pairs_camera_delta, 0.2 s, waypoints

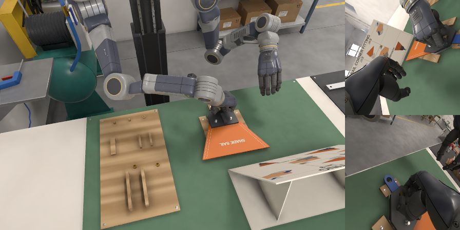R 190 -16 882, 2 62 79, 80 -48 36, 0, tips 18 37 106, 18 60 107, 6 43 68, -9 40 60, -21 40 54. L 355 -99 833, 28 80 54, 34 -61 72, 30, tips 15 -24 125, 21 -69 126, 4 -69 125, -12 -70 122, -27 -72 109. Base. Camera 699, -3 -62 -78

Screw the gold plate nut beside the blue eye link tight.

R: position x=-1 y=+0 z=+0 rotation rx=+0.4 ry=+15.4 rz=+19.2 grip=-1 thumb thumb_x=+0 thumb_y=+9 thumb_z=-6 index index_x=+2 index_y=-10 index_z=-6 middle middle_x=+0 middle_y=+0 middle_z=-3 ring ring_x=-1 ring_y=+0 ring_z=-2 little little_x=+0 little_y=+0 little_z=-1 | L: position x=+0 y=+0 z=+0 rotation rx=+0.0 ry=+0.0 rz=-0.1 grip=-1 thumb thumb_x=+0 thumb_y=+0 thumb_z=+0 index index_x=+0 index_y=+0 index_z=+0 middle middle_x=+0 middle_y=+0 middle_z=+0 ring ring_x=+0 ring_y=+0 ring_z=+0 little little_x=+0 little_y=+0 little_z=+0 | base forward=+0 left=+0 turn_left=+0.0
